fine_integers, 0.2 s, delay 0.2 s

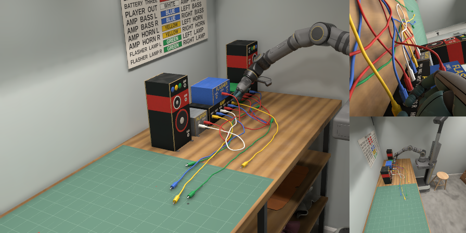R 641 -14 44, 45 15 -88, 0 99 17, 6, tips 16 26 89, 15 51 92, 6 38 53. Base. Camera -145 1584 664, 54 -77 -35, -83 -55 -7
64133,-1433,4396,571,26668,2285,607,1636,2605,8942,1527,5142,9193,558,3802,5303,0,0,0

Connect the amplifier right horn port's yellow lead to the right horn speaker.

58940,2721,9783,3955,26910,1787,1016,1486,2357,9042,1427,5549,9185,559,3629,6037,-23,-5,1
